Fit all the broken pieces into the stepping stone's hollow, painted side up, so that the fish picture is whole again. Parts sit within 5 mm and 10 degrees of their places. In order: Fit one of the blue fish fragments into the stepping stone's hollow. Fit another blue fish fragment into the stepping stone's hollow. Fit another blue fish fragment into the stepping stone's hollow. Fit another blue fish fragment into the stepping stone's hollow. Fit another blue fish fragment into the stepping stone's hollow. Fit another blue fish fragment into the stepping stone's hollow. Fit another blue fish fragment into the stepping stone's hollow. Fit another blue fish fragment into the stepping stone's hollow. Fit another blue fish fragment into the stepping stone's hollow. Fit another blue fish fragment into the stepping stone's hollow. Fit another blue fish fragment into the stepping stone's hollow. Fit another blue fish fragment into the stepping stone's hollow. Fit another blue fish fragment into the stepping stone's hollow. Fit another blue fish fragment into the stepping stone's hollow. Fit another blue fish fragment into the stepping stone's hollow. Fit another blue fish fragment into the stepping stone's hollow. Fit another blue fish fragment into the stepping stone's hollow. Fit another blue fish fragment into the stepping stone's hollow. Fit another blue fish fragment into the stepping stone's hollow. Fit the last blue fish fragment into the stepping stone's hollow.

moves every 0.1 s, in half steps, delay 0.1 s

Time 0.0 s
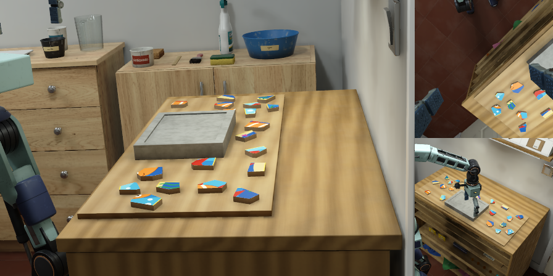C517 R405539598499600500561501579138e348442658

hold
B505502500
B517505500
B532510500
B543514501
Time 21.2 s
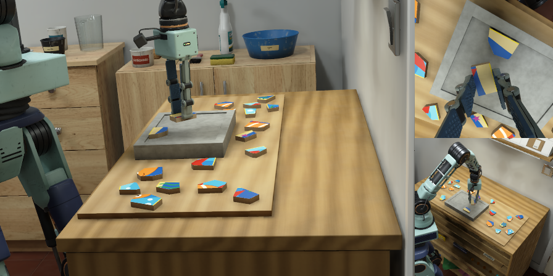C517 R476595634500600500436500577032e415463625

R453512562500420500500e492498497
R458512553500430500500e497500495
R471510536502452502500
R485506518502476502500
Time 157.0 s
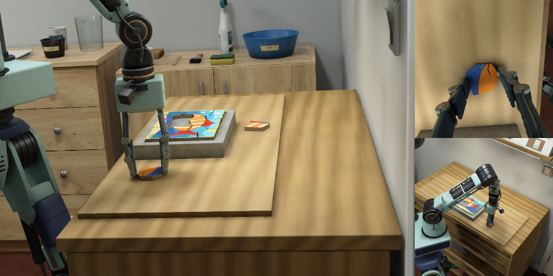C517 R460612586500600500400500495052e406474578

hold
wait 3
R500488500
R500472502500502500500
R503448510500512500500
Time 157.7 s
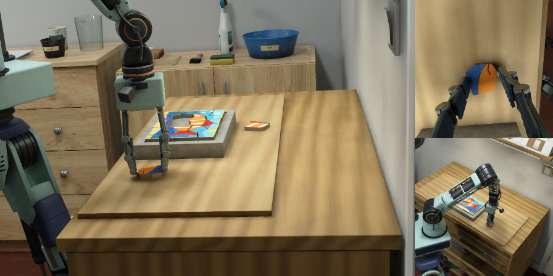C517 R460610586500600500400500495052e405474578

R505428523500528500500
R510430544500552502500
R513448562502574502500
R516474571502586502500e520474557
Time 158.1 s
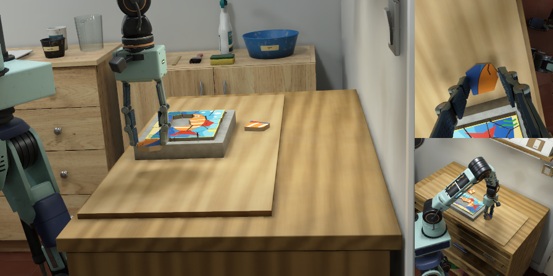C517 R461597593500600499403500524052e401465586

R516492573500592502500e528484557
R516502575500592500500e532488561
R515502577500592500500
R516498575502592500500
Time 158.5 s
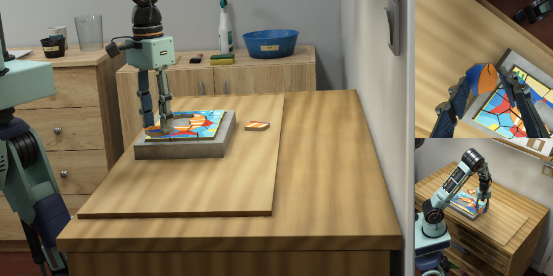C517 R465595609500600499440500580052e407460599

R516500575502594500500
R516500573500594502500
R516500573500592502500
R516500575500590500500
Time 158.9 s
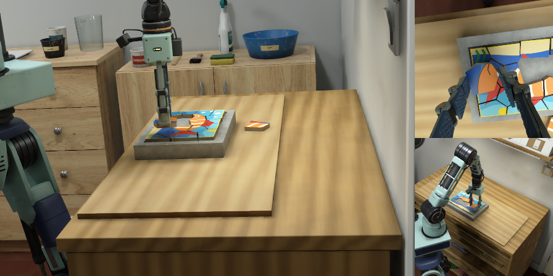C517 R469595626500600500507500600052e412459613

R516500575500592500500
R516500575500594500500
R514504573500590500500
R516510573500592500500e516512559
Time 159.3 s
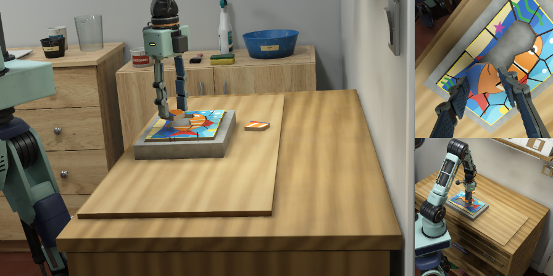C517 R472595642500600500570500571052e416459628

R516514571500590500500e516516557
R515514567500584500500e514516559
R512512560500572500500e511514554
R509508540500548498500e505510537
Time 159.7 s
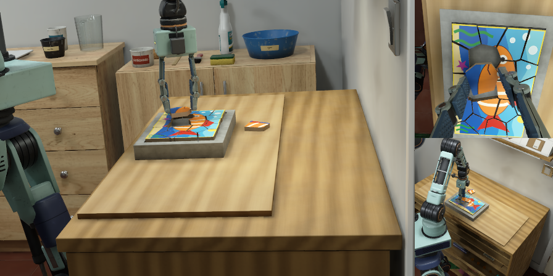C517 R476598658499600500599501514052e420462642

R503506519500526498500e501506518
R501502506500512500500
hold
hold
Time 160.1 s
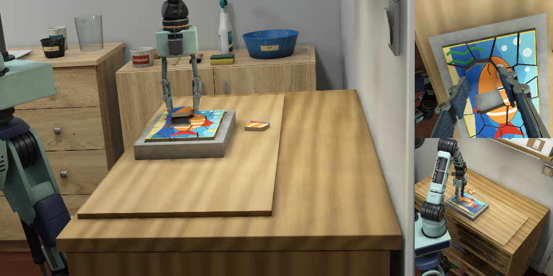C517 R477599662500600500600500495052e421464647

hold
R500504502
R499508504
R499514504
R500516500
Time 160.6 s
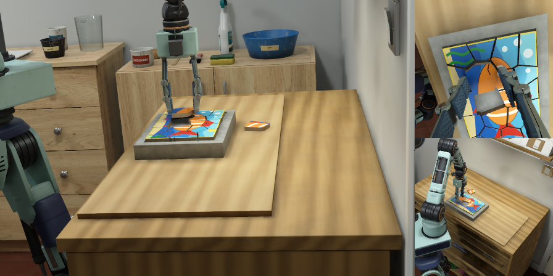C517 R476600662500600500600500495052e421464648

R500514500
R500508500500502500500
hold
hold
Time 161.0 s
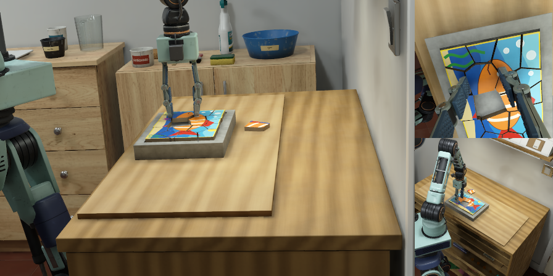C517 R476603663500600500600500495052e423466648

R500500500
hold
R500500500500500500510
R500500500500500500508
hold
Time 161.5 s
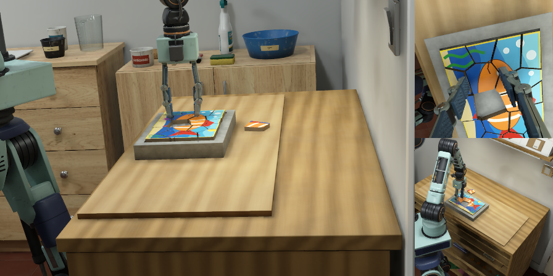C517 R476603663500600500600500494059e423466648

hold
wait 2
R500490500
R500476500500500500508
R508468499
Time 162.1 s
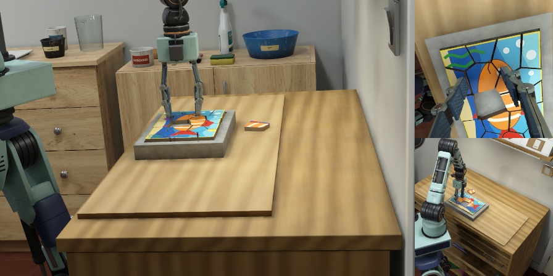C517 R476602663500600500600500494060e422465648

R520466499500504500500
R548478501500510500500
R574492502500514500500
R595502501500516500500
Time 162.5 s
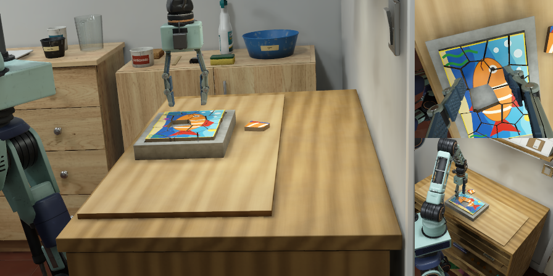C517 R482595663500600500600500491068e421464648

R601504502500518500500
R603504502500520500500
R605508503500520498500
R599518502500518498500
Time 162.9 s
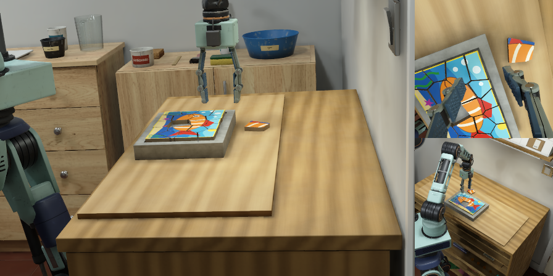C517 R503596663499600500597501477068e433477649

R587526500500514498500
R559524500501510496500
R530516500501506496500
R512506502
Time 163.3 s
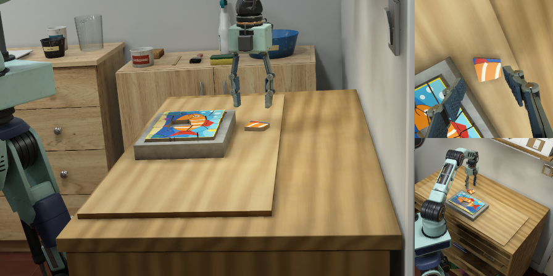C517 R521600663498600500594501467068e443495650

hold
hold
hold
R502514500
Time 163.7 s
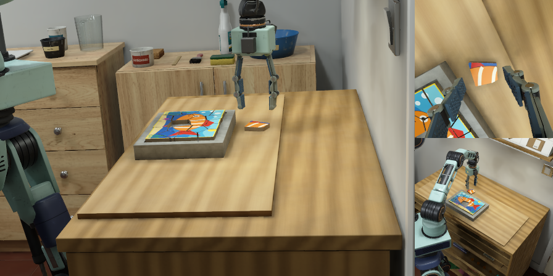C517 R522601663500600500594500466068e444496650

R504528501500502500500
R502536500
R500536500
R500530500
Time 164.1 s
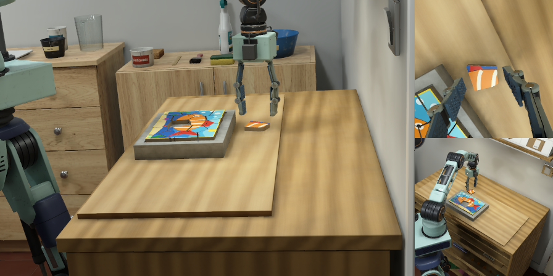C517 R523606663500600500594500465068e445499651

R502522500
R500512500
R500506500
R500502500
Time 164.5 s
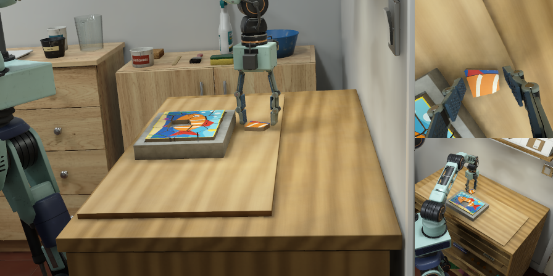C517 R523611664500600500594500465068e446502651

hold
R500500500500500500460
R500500500500500500460
R500500500500500500460
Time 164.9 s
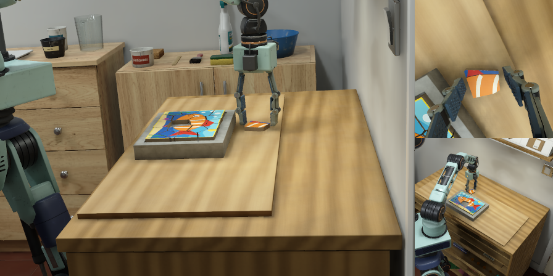C517 R523611664500600500594500465066e446503651

R500500500500500500460
R500500500500500500490
R500500500500500500490
R500500500500500500490
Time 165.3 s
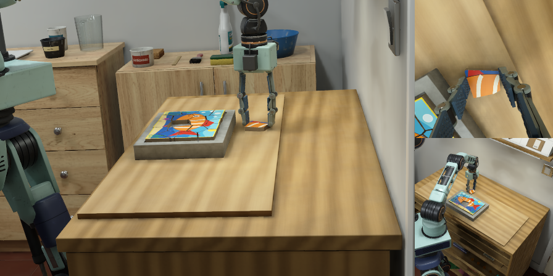C517 R523612664500600500594500465053e446503651

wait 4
R500488500
R498474500500498500500
R490446497500488500500
R479426493500474500500
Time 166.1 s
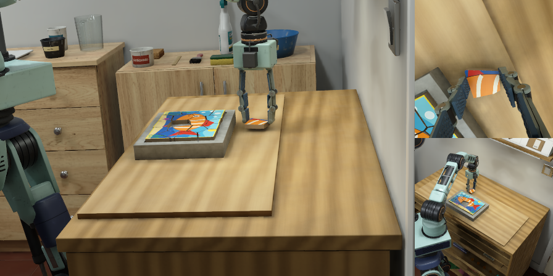C517 R523609664500600500594500465053e445501651

R457430488500450500500
R440452483500430502500
R432476480500420502500e465432459
R428490478500416502500
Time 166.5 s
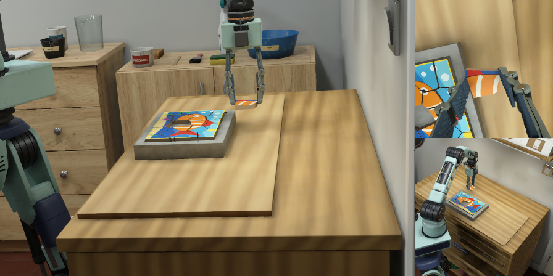C517 R514595661501600500600499500053e438484647

R426498477502414502500
R426500479502414502500
R426500479500414500500
R426498479500414500500
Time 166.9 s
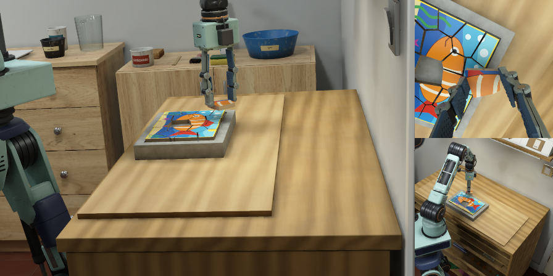C517 R498595656500600500579500561053e431472637

R426500479500416502500
R428506478500416502500
R434512481500420502500
R442516484500430502500
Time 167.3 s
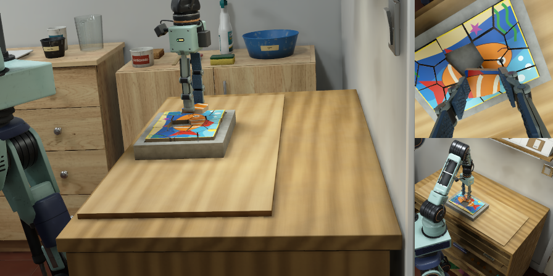C517 R482595651500600500526500597053e423464630

R459516488500452500500
R479510493500476500500
R492504497500490502500
hold
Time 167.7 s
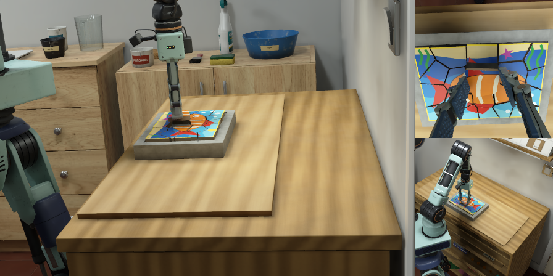C517 R473598649500600500488500599053e420462625

hold
hold
R500504500
R500510502500502500500
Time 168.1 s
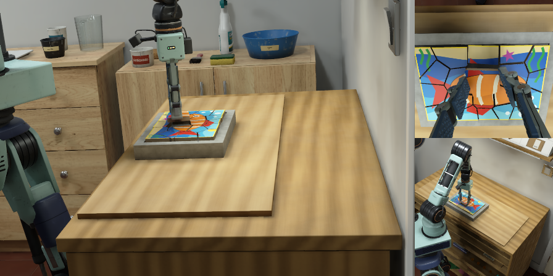C517 R473598649500600500487500599053e421463625

R500516502
R500516500
R500514500
R498510500
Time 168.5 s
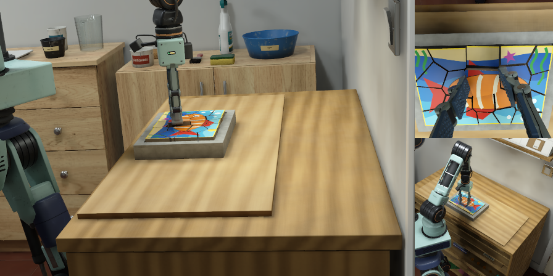C517 R473602649500600500488500599053e422464626

R498506500
hold
hold
hold
R500500500500500500510
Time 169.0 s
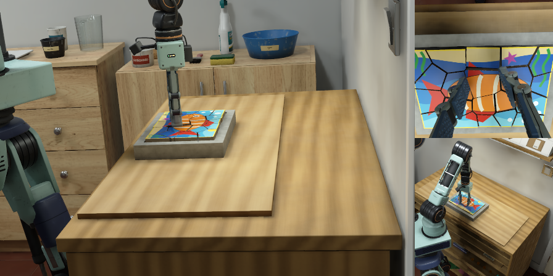C517 R472603649500600500488500599053e423465626

R500500500500500500508
hold
hold
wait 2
R500488500
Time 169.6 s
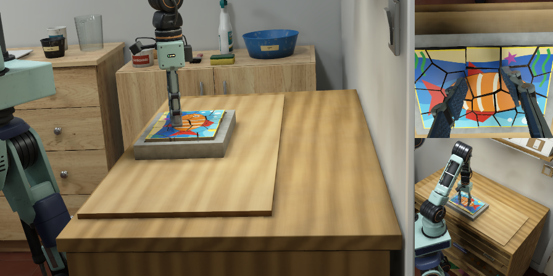C517 R472603649500600500488500599061e423465626

R502472500500500500540
R500446500500500500540
R498426500500500500540
R492414499500500500540
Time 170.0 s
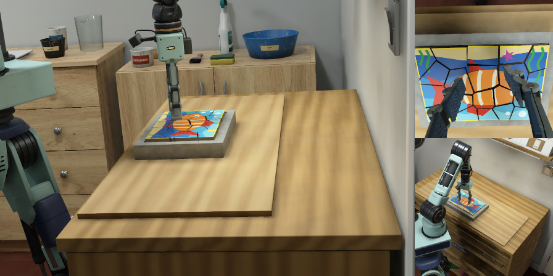C517 R473596649500600500488500599075e419461625

R484410498500500500540
R472410496500500500536
R466412495
R466430497
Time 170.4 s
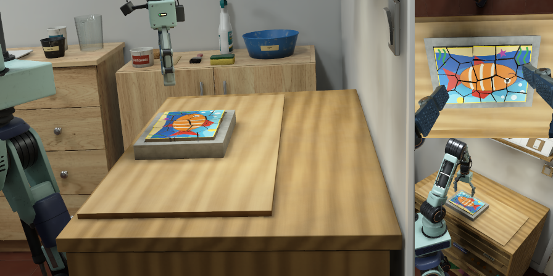C517 R469577648501600500488500599129e405452625

R470452496
R480474497
R488492498
R496500499
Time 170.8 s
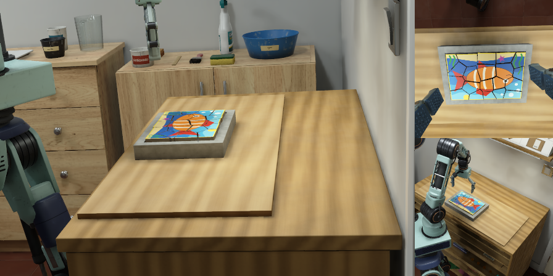C517 R462565647501600500488500599137e393446627

hold
hold
hold
hold
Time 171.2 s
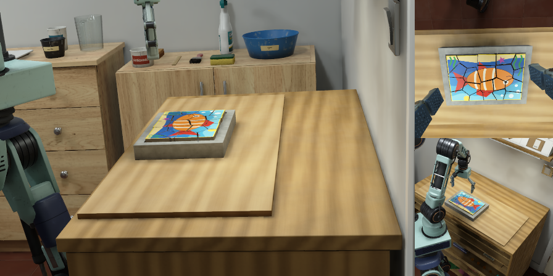C517 R462565647500600500488500599137e392446627

hold
hold
hold
hold
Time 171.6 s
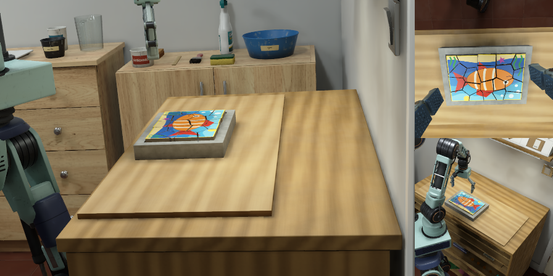C517 R462565647500600500488500599137e393446627

hold
hold
hold
hold
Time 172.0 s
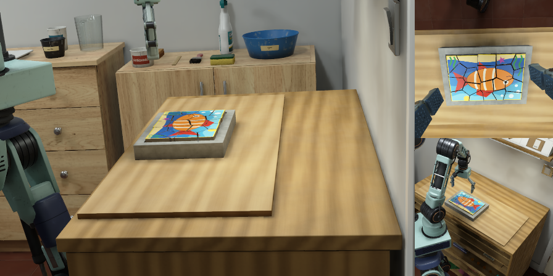C517 R462565647500600500488500599137e393446627

done
